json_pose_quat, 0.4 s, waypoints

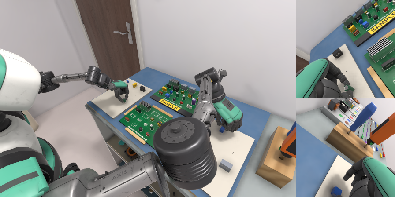R 667 -353 60, 0 0 -100, -1 -100 0, 21, tips 15 21 124, 15 71 125, 7 44 74, -10 40 66, -21 39 59. L 526 121 51, 0 0 -100, -100 0 0, 2, tips 15 -35 124, 16 -59 125, 6 -45 63, -10 -42 56, -22 -41 51. Base. Camera 216 -425 551, 51 57 -64, 69 -72 -10
{"right": {"position": [0.667, -0.353, 0.060], "rotation": [0.002, 1.000, -0.005, -0.002], "gripper": 0.021, "thumb": [0.015, 0.021, 0.124], "index": [0.015, 0.071, 0.125], "middle": [0.007, 0.044, 0.074], "ring": [-0.010, 0.040, 0.066], "little": [-0.021, 0.039, 0.059]}, "left": {"position": [0.526, 0.121, 0.051], "rotation": [0.002, 0.709, -0.706, 0.001], "gripper": 0.002, "thumb": [0.015, -0.035, 0.124], "index": [0.016, -0.059, 0.125], "middle": [0.006, -0.045, 0.063], "ring": [-0.010, -0.042, 0.056], "little": [-0.022, -0.041, 0.051]}, "base": [0.000, 0.000, 0.000]}

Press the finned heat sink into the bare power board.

{"right": {"position": [0.667, -0.353, 0.061], "rotation": [0.002, 1.000, -0.001, -0.001], "gripper": 0.022, "thumb": [0.015, 0.021, 0.125], "middle": [0.007, 0.044, 0.073], "ring": [-0.010, 0.040, 0.065]}, "left": {"position": [0.525, 0.121, 0.078], "rotation": [-0.003, 0.709, -0.705, 0.003], "gripper": 0.000, "thumb": [0.016, -0.048, 0.120], "index": [0.018, -0.047, 0.121], "little": [-0.021, -0.041, 0.052]}}
